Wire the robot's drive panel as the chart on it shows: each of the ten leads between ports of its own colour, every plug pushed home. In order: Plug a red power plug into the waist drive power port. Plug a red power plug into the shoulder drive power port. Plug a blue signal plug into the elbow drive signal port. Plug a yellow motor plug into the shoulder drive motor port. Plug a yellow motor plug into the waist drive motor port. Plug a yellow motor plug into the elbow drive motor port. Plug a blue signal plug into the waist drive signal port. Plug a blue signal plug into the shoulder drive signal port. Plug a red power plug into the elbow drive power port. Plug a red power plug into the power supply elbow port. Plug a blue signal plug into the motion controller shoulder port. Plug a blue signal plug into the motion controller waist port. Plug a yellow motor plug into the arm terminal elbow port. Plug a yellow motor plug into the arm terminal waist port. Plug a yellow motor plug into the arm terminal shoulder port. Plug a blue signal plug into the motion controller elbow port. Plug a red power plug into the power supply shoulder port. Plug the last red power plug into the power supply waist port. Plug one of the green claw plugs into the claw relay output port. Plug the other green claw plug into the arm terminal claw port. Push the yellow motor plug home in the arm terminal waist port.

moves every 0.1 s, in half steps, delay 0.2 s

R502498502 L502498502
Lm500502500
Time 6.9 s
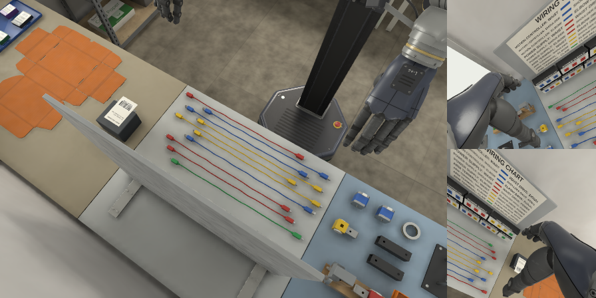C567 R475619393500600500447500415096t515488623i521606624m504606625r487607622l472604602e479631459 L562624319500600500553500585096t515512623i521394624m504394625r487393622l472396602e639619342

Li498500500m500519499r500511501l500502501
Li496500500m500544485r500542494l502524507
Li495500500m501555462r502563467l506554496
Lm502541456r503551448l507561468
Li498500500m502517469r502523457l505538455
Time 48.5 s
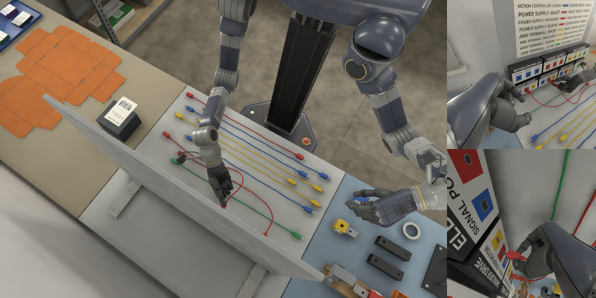C567 R492746304534500406502600501002t515534624i516557626m507545563r490542556l478541551e494735425 L581694296448578534571517568012t515472624i516435625m506456574r490460566l478461560e634713349

R498500498
R495498497
R495496497
R493494497e489496494
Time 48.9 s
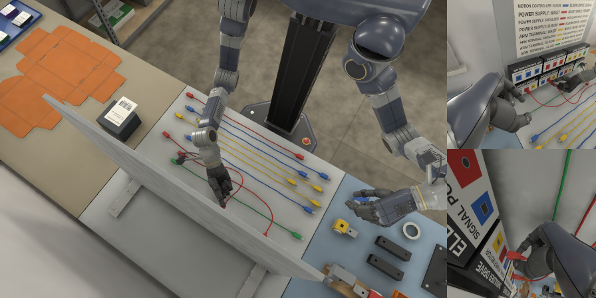C567 R491746303533500406504600501002t514534624i516557626m507545563r490542556l478541551e494735424 L581694296448578534571517568012t515472624i516435625m506456574r490460566l478461560e634713349

R495494497
hold
hold
hold
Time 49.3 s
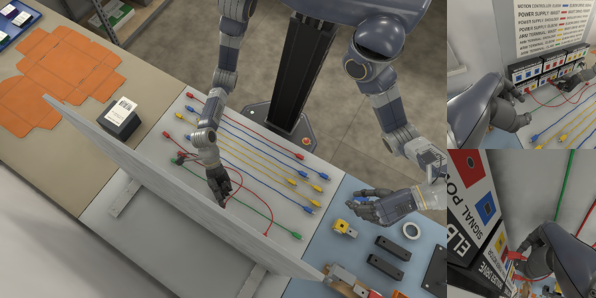C567 R491746303533500406504600501002t514534624i516557626m507545563r490542556l478541551e493735424 L581694296448579534571517568012t515472624i516435625m506456574r490460566l478461560e634713349

hold
hold
hold
hold
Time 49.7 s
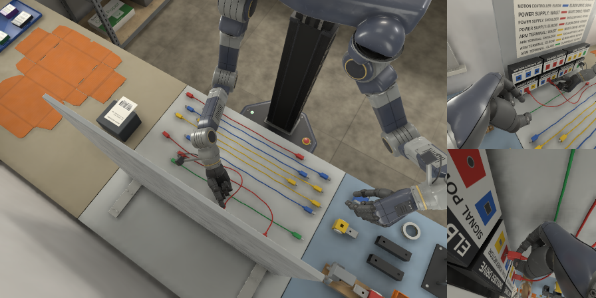C567 R491746303533500406504600501002t514534624i516557626m507545563r490542556l478541551e493735424 L581694296448578534571517568012t515472624i516435625m506456574r490460566l478461560e634713349

hold
hold
R495492497t504521492i504478491r500501500
R493488493t505531486i506469483
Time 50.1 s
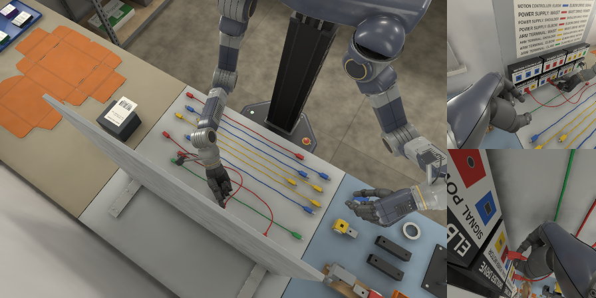C567 R491746303533500406504600501002t514534624i516557626m507545563r490542556l478541551e493735424 L581694296448578534571517568012t515472624i516435625m506456574r490460566l478461560e634713349

R492488491t505532484i507466481
R490490492
R490490492
R488488488t505530485
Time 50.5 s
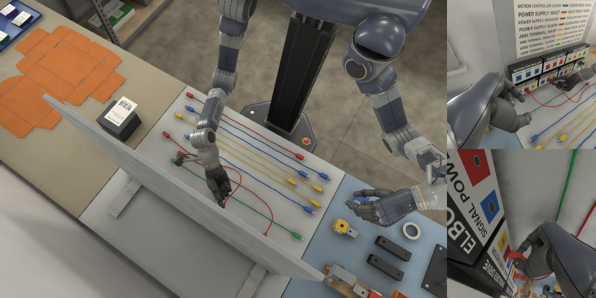C567 R490745302534501406504600502000t515537623i516556625m507545563r490543556l478541551e492734422 L581694296448578534571517568012t515472624i516435625m506456574r490460566l478461560e634713349

R487486486
R485486484
Rt505531485
hold
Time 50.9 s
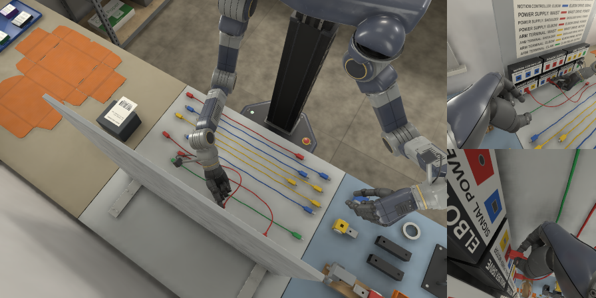C567 R490745301534501406504600503000t514537623i516558626m507545563r490543556l478541551e492734421 L581694296448578534571517568012t515472624i516435625m506456574r490460566l478461560e634713349

hold
R493492493
R498496500
R495496497
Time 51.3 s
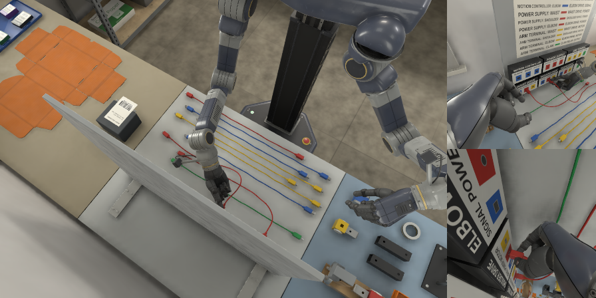C567 R490745301534501406504600503000t514537623i516559626m507545563r490543556l478541551e492734421 L581694296448578534571517568012t515472624i516435625m506456574r490460566l478461560e634713349

R493494493
R490492492
R490490488498502500500
R487488484
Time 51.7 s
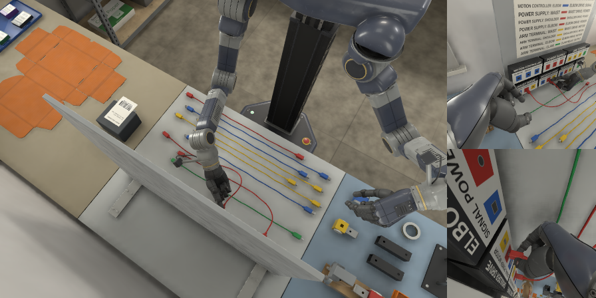C567 R490745301534501406504600502000t514537623i516558626m507545563r490543556l478541551e492734422 L581694296448579534571517568012t515472624i516435625m506456574r490460566l478461560e634713349

R485488484
R487488486
hold
hold
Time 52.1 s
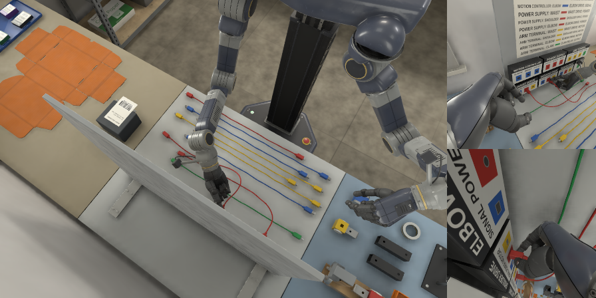C567 R489745300534501406504600503000t513537623i516559626m507545563r490543556l478541551e491734421 L581694296448578534571517568012t515472624i516435625m506456574r490460566l478461560e634713349

R495494493
R498500498t504524490i505472487
R500502500t501509497i501490497
R500504502t499500500i500501500
R500504502t499499500i499503500
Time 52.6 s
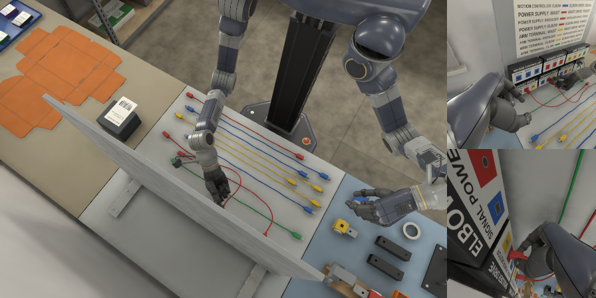C567 R489745301533500406504600502001t513536624i516558626m507545563r490543556l478541551e492734421 L581694296448579534571517568012t515472624i516435625m506456574r490460566l478461560e634713349

Rt500498499i500504500 L495500507
R501502504t500498499i499505500 L469510522500498500500
R498500511t502495500i500506500m500501503r500498503l500499501 L440520540502496498500
R493494528t502495500m500499504r500497504l501498505 L418528554504496497500
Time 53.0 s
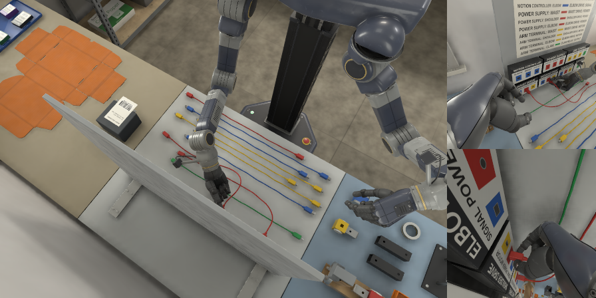C567 R489746300533500406504600501007t513532624i515562626m507545563r490543556l478541551e492734422 L580695297448578534571517568012t515472624i516435625m506456574r490460566l478461560e632715350

R489486549i500502499m499499508r500498506l500499504 L406534562504496497500
R483476574498498502500t501499500l500499503 L402536565502494498500e460540534
R476470592497494507500i500499500m500501504l500500502 L402534563502494498500e462538536
R465466594491486520500t500501501m500500502r500500502 L404534563504494497500e457534532
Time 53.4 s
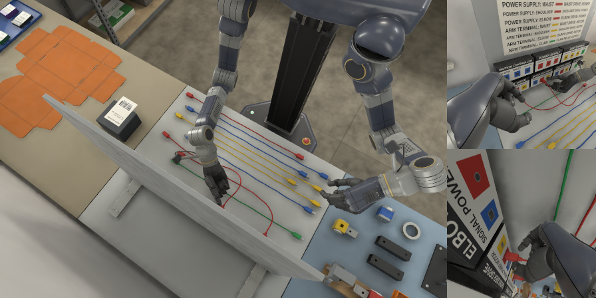C567 R487744308533500406503600501013t515527624i515566625m506544569r490540561l478540555e495737429 L561702308449579534569514571012t515472624i516435625m506456574r490460566l478461560e624725357

R453466588487478531500m500500502r500500502l501500502 L402536563504494497500e453532533
R449466575487472537500r500500502 L402536563502494498500
R450464562485470541500m500500502r500500502l500500502 L402536563502494498500
R451462556484470544500r500500502l500500502 L402534563504494497500
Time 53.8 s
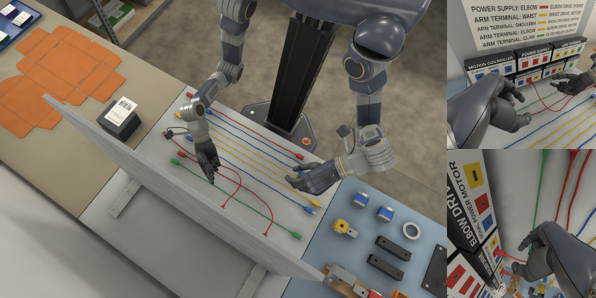C567 R478736330547502412483598493012t515527625i515566626m506544573r490540564l479539558e499738438 L536711323449579534566510575012t515472624i516435625m506456574r490460566l478461560e614732365

R451462554484470544500 L404534563504494497500
R453462553485470541500 L406536562502494498500e468510514
R453462553485470541500 L404536563502494498500e474504501
R453460555485470541500 L403536561504494497500e471500487
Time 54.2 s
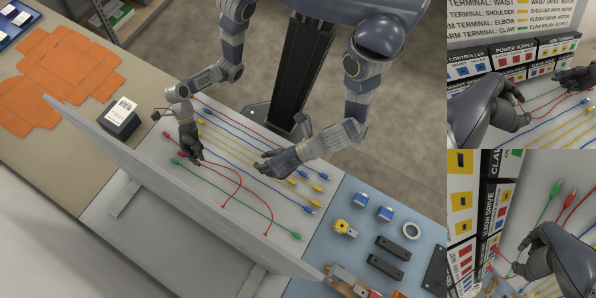C567 R469729341562509422458588477012t515528625i515566626m506544574r490540566l478539560e496738437 L517718335449579534563507577012t515472624i516435625m506456574r490460566l478461560e605735370

R455460555485470541500 L403538561504494497500e466496472
R455460553485470541500 L403538561502494498500e460492459
R455460553485470541500 L403538561502494498500e449486455
R455460555485470541500 L403540559504492497500e437482457
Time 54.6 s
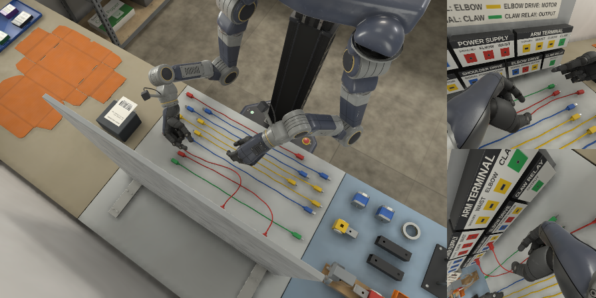C567 R459721354573523436441568456012t515528625i515566626m506544574r490540566l478539560e489737434 L495727349450580534560504580012t515472624i516435625m506456574r490460566l478461560e597734363

R457460555485470541500 L407542558e430482464
R457458555485470541500 L420552549502494500500e439486481
R459458554485470541500 L436560538502494500500
R459458554485470541500e442476515 L460558524
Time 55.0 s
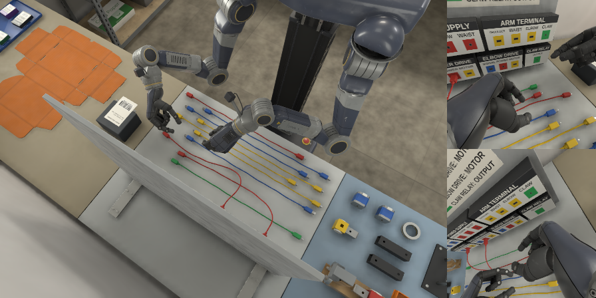C567 R448713366576540449436542436012t515528625i515566626m506544574r490540566l478539560e478733433 L474736363450580534557501582012t515472624i516435625m506456574r490460566l478461560e583731356

R461458554485470541500e439474534 L479548510500498500500
R461460554485470541500e441472542 L492528501
R461460554485472541500e443470545
R463460554485472539500e448468548
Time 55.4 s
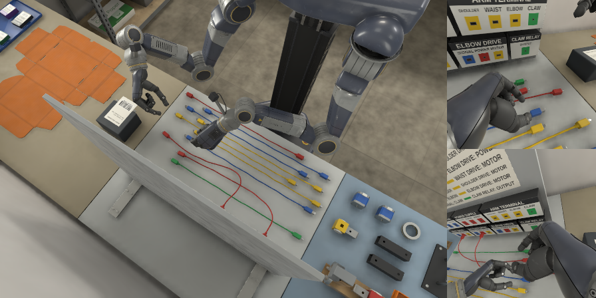C567 R438705379570559461443513419012t515528625i515566626m506544574r490540566l478539560e465727438 L465748368450580533556500583012t515472624i516435625m506456574r490460566l478461560e580731358

R465462551487472537500e452464550
R470468544488478533500e464466545
R478474535491482526500e474474537 L504500499
R490486520495490515500e486484521
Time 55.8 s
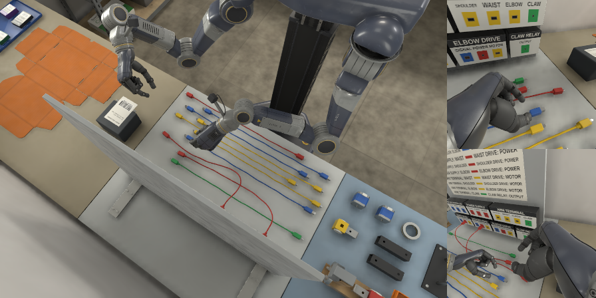C567 R429697391558575467462490408012t515528625i515566626m506544574r490540566l478539560e455720449 L465748367450580533555500583012t515472624i516435625m506456574r490460566l478461560e580731358

hold
hold
R504498499
hold
